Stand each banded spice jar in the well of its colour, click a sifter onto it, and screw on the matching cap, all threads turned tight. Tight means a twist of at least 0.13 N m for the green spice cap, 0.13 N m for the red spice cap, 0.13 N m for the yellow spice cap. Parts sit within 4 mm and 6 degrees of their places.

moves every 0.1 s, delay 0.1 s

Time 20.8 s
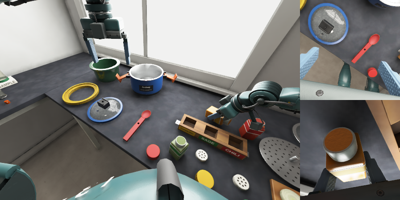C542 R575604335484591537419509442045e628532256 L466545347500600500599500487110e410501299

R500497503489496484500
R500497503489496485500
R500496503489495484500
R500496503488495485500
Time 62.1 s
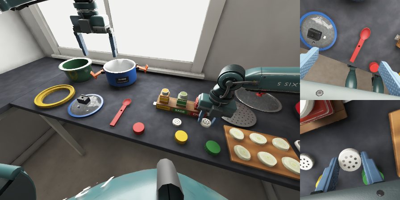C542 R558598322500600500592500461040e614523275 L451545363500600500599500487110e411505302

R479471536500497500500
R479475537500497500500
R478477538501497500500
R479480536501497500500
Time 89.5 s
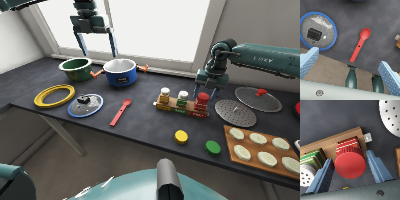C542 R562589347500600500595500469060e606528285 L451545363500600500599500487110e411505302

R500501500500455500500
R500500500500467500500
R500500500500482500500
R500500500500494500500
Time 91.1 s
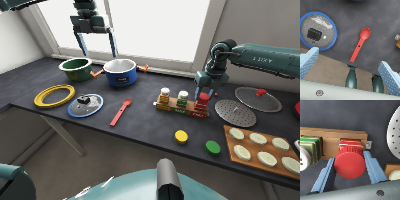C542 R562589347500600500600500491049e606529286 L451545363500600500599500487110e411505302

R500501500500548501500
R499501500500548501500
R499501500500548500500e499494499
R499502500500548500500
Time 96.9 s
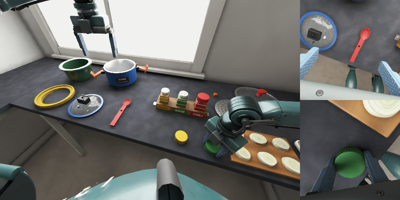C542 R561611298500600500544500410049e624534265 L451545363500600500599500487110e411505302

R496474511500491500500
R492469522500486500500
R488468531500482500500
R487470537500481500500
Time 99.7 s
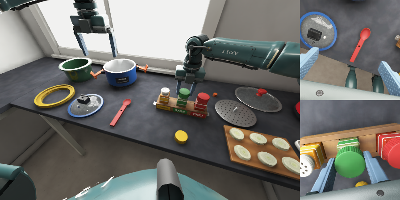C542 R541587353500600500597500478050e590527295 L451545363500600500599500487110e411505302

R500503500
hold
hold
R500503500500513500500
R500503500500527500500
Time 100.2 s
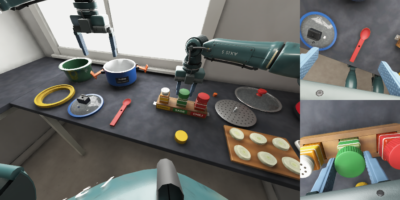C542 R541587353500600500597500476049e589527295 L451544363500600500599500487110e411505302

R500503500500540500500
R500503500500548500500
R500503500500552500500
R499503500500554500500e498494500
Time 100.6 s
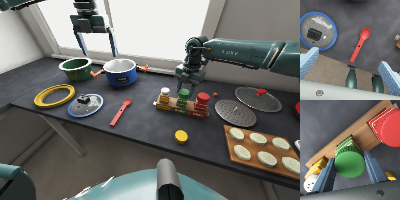C542 R541587353500600500566500425049e589526295 L451544363500600500599500487110e411505302

R499503500499554500500
R499503500500554500500
R500503500500554500500
R500503500500554501500
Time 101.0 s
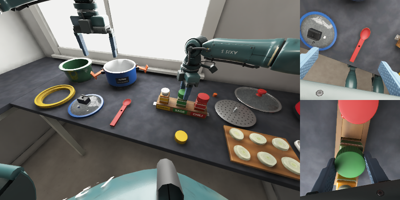C542 R541588353501600500495500400049e589524295 L451545363500600500599500487110e411505302

R500503500500554500500e498494499
R500504501499554500500
R500504501499554500500
R500504500500554500500
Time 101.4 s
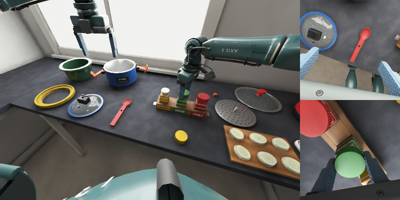C542 R541588353500600500427500432049e588522295 L451545363500600500599500487110e411505302

R500504500500554500500
R500504501500554500500e496492499
R500504501499554500500
R500504501500554500500
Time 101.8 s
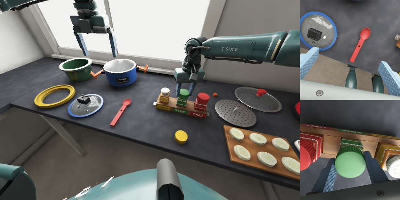C542 R541588353500600500400500504049e587519295 L451545363500600500599500487110e411505302

R500504500500554500500
R501504500500554500500
R501504500500554500500
R501504500499554500500e494492499
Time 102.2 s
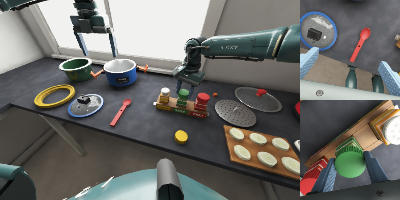C542 R541588353500600500431500573049e585516294 L451545363500600500599500487110e411505302

R501504500499554500500
R501504500499555500500
R501504500499554500500
R501504500499553500500
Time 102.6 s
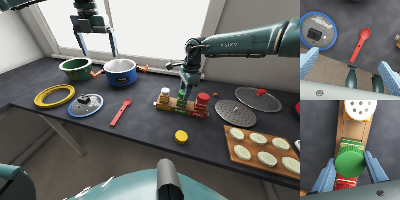C542 R541588353500600500503500600049e583512294 L451545363500600500599500487110e411505302

R501504500499544500500
R501504499499533500500
R501504499500518500500
R501504499500507500500
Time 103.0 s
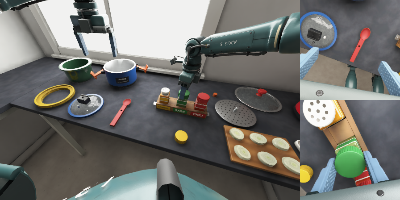C542 R541588353500600501556500583049e581510293 L451545363500600500599500487110e411505302

hold
hold
R501504500499500499511
hold
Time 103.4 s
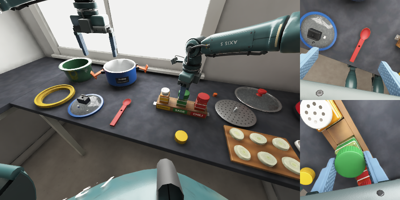C542 R541588353500600501558500582050e581509293 L451545363500600500599500487110e411505302

R500502500
hold
R500499500500494500500
R500499500500482501500
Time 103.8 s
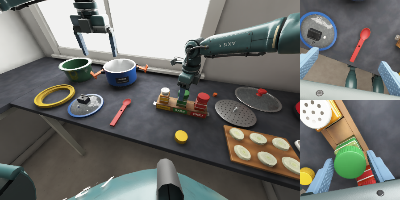C542 R541589353500600500557500582060e580510293 L451545363500600500599500487110e411505302

R500499500500467501500
R500498500500454500500
R500498501501446500500
R500499501501444500500e505506501
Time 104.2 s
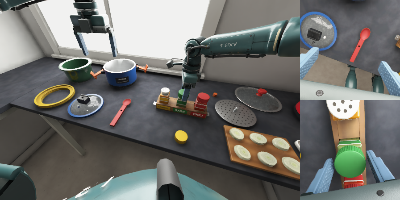C542 R541588353500600500507500600060e582512294 L451545363500600500599500487110e411505302

R500500500500444500500
R499500500500444500500
R500500500500445500500
R500500500500444500500
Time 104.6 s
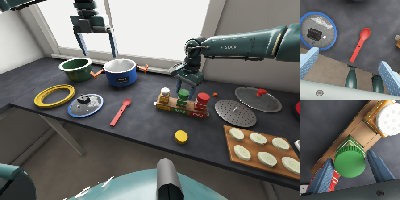C542 R541588353500600500432500573060e584515294 L451545363500600500599500487110e411505302

R500500500500444500500
R500500500500444501500
R500500500500444501500e503505500
R500500500501444500500
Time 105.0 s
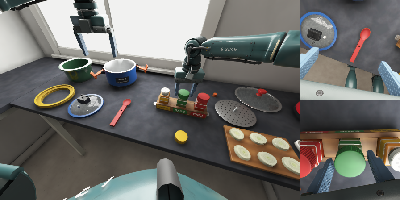C542 R541588353500600500400500500060e586519295 L451545363500600500599500487110e411505302

R500500500501444500500
R501500500500445500500
R501500501500444500500
R500500500500444500500
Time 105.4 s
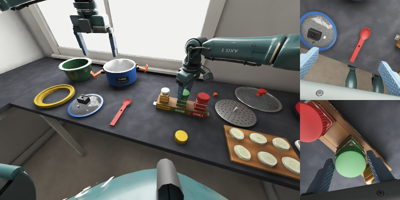C542 R541588353500600500431500427060e588522295 L451544363500600500599500487110e411505302

R500501500500444500500e501504501
R499500500500444500500
R500500500500443500500
R500500500500444500500
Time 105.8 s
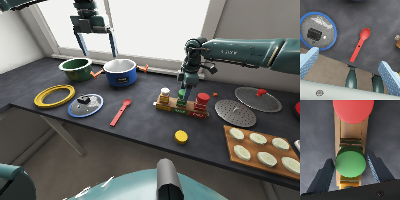C542 R541588353500600500507500400060e588524295 L451545363500600500599500487110e411505302

R500500500500444500500
R500500500500444501500
R500500500500444500500e501503500
R500500500500444500500
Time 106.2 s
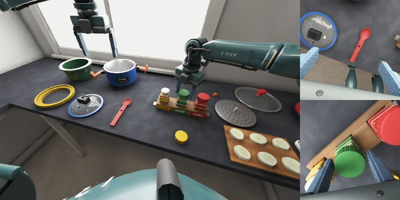C542 R541588353500600500577500436060e589527295 L451545363500600500599500487110e411505302

R500500500500443500500
R500500500500443500500
R500500500500450500500
R500500500500461500500
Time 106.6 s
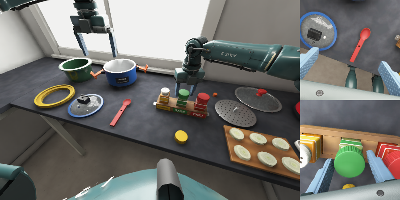C542 R541588353500600500599500513060e590529296 L451545363500600500599500487110e411505302

R500500500500475500500
R500500500500489500500
hold
hold
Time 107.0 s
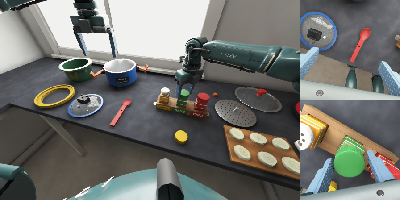C542 R541588353500600500590500543060e590530296 L451545363500600500599500487110e411505302

R500500500500500500483
hold
hold
hold
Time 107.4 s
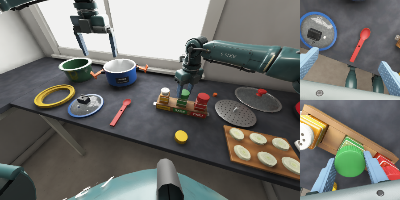C542 R541588353500600500590500543049e590530296 L451545363500600500599500487110e411505302

hold
R500500500500500500493
R500500500500507500504e500496499
R500500500500519500500
R500501500500533500500
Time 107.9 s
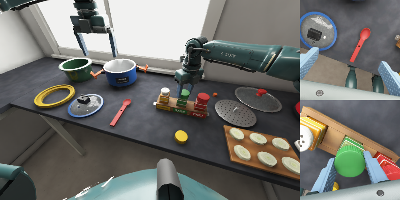C542 R541588353500600500593500536049e590529296 L451545363500600500599500487110e411505302

R500501500500545500500
R500501500500553500500
R500501500500556500500
R500501500500556500500e499494499
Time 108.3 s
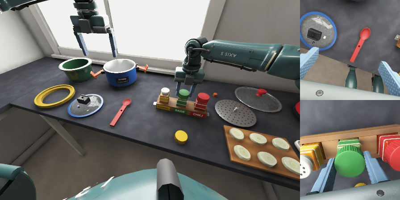C542 R541588353500600500595500470049e589528296 L451545363500600500599500487110e411505302

R500501500500556500500
R500502500500556500500
R500502500500556500500
R500502500500556500500
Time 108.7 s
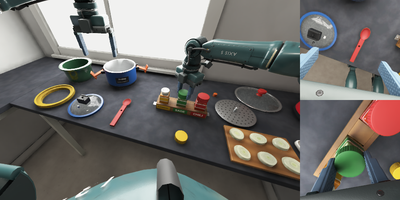C542 R541588353500600500543500410049e589526295 L451545363500600500599500487110e411505302

R500502500500555500500e499494499
R500502500500556500500
R500502500500556500500
R500503500500550500500
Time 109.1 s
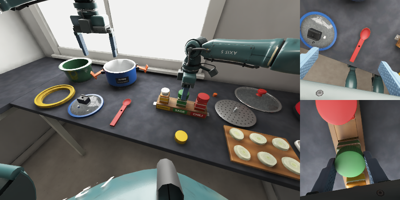C542 R541589353500600500464500407049e588524295 L451545363500600500599500487110e411505302

R500503500500539500500
R500503500500532500500
R500503501500530500500e497495500
R500502500499524500500
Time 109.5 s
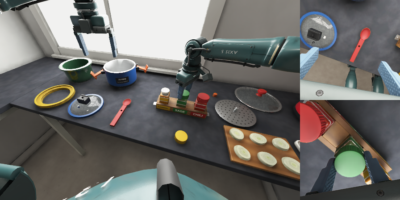C542 R541589353500600500420500439050e588523295 L451545363500600500599500487110e411505302

R500502500499513500500
hold
R501502500500502500500
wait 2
R500502500500502500515
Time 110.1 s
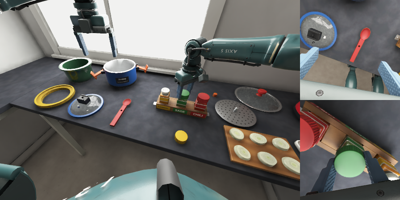C542 R541589353500600500412500452049e587521295 L451545363500600500599500487110e411505302

hold
hold
hold
R500499500
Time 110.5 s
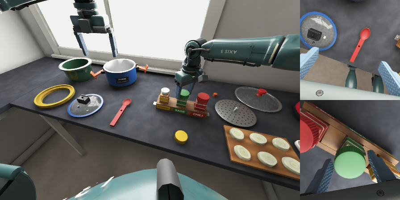C542 R541589353500600500411500453064e587521295 L451545363500600500599500487110e411505302

hold
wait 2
R500494500500499500500
R500487499500497500500
R500480497500493500500
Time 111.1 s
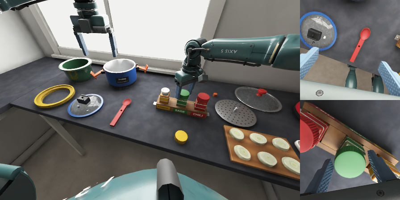C542 R541588353500600500412500453064e587521295 L451545363500600500599500487110e411505302

R499477493500490500500
R497480485500488500500
R495488477500487500508
R494501470500485500500
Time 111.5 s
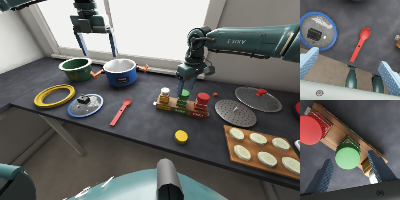C542 R540580350500600500418500442064e589517293 L451545363500600500599500487110e411505302

R493510466500483500500
R493517464500482500500
R493520465499483500500e511502494
R494523467499483500500
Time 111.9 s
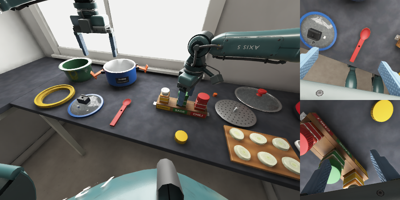C542 R537583336500600501435501424072e595517289 L451545363500600500599500487110e411505302

R494524467500482500500
R494526468500482500500
R493525469500483500500
R494523472499484500500
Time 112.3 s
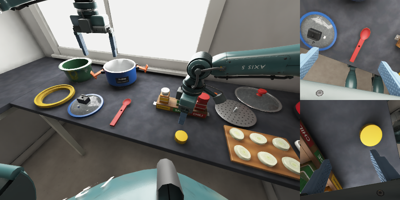C542 R535593322500600501457501410072e599519288 L451545363500600500599500487110e411505302

R495521475499486500500
R497516481500489500500
R498510488500493500500
R499504495
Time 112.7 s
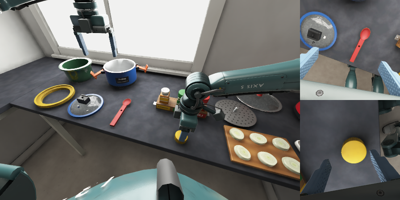C542 R532602311500600500476500403072e600523288 L451545363500600500599500487110e411505302

hold
R500500500
hold
R500501500500500500491
R501507500
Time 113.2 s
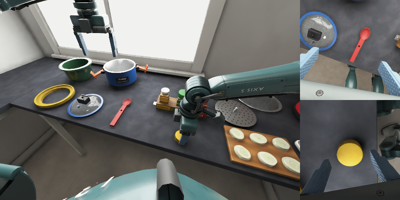C542 R532603310500600500479500402072e600523288 L451545363500600500599500487110e411505302

R502514501
R501517501e499506503
R500516500e498504503
R500510500
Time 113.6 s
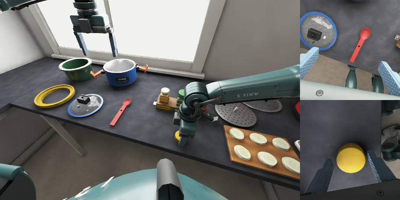C542 R532609310500600500479500402063e599526289 L451545363500600500599500487110e411505302

hold
hold
R500500500500500500480
hold
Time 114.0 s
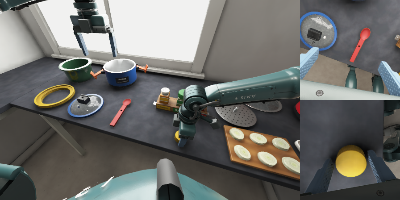C542 R533610310500600500479500402062e599526290 L451545363500600500599500487110e411505302

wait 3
R500500500500500500494
hold
hold
R499493500500499500500
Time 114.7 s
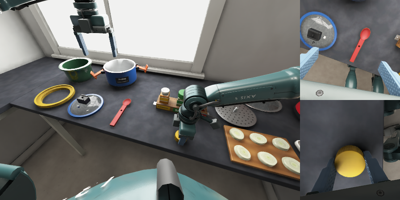C542 R533610310500600500479500402049e599526290 L451545363500600500599500487110e411505302

R499486502500497500500
R498479509500493500500
R496474517500488500500
R493470527500484500500
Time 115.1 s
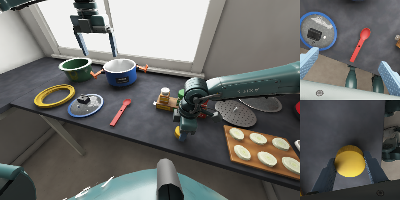C542 R532604313500600500486500401049e599524289 L451545363500600500599500487110e411505302

R491469533500481500500
R490471537500481500500
R490472539500481500500
R490474540500481500500
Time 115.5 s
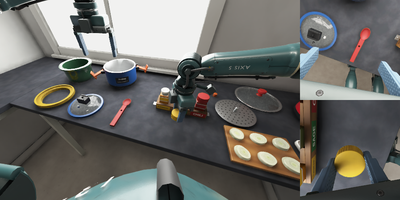C542 R528591327500600500513500401049e594521291 L451545363500600500599500487110e411505302

R490476541501480500500
R489478542501480500500
R489480542500481500500
R489484541500482500500
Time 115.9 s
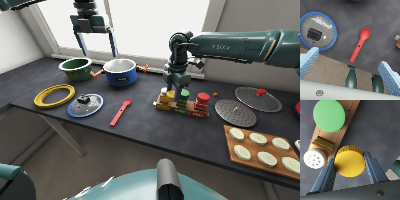C542 R524581344500600500540500408049e584521296 L451545363500600500599500487110e411505302

R490488538501484500500
R493494529501488500500
R496500519501492500500
R498502509501496500500
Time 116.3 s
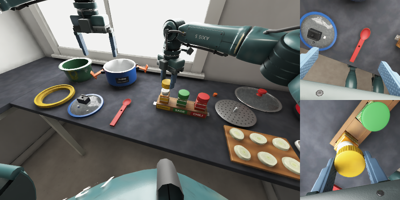C542 R521577358500600499558499419049e570523301 L451545363500600500599500487110e411505302

hold
hold
R501500500500500500500
hold
R500501500
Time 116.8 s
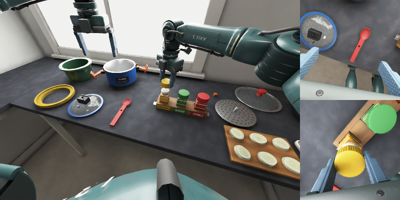C542 R520577360500600500560500420049e568523301 L451545363500600500599500487110e411505302

R499506500
R498512499
R499514499
R500514499
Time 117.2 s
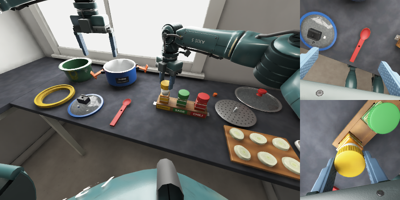C542 R520580359500600500560500420049e568525301 L451545363500600500599500487110e411505302

R500513500
R500513500e500503501
R500512500e501503500
R499511500e500503500
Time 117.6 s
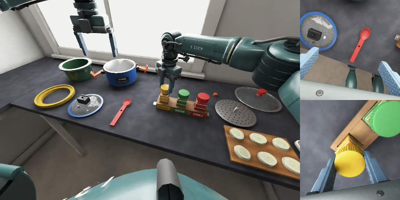C542 R520586359500600500560500420049e568527302 L451545363500600500599500487110e411505302

R500507500
hold
hold
R500503500500512500500
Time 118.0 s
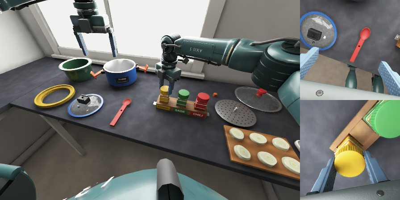C542 R520587360500600500560500420049e568527302 L451544363500600500599500487110e411505302

R500503500500527500500
R500504500500540500500
R500504500500549500500
R500504500500553500500
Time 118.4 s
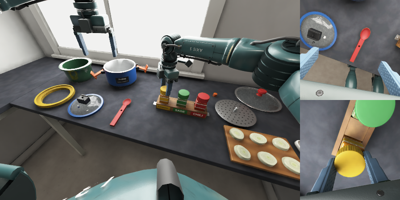C542 R520587360500600500521500402049e568527302 L451544363500600500599500487110e411505302

R500504500500555500500
R500504500499555500500
R500504500499555500500
R500504500500555500500
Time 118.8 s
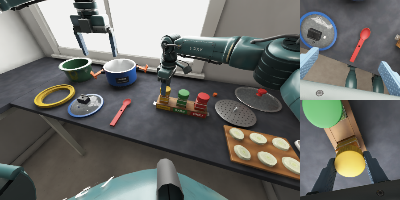C542 R520587360500600500446500416049e568525302 L451544363500600500599500487110e411505302

R500504500500555500500e497492499
R500504500499555500500e496493499
R500504500499554500500
R500504500499555500500
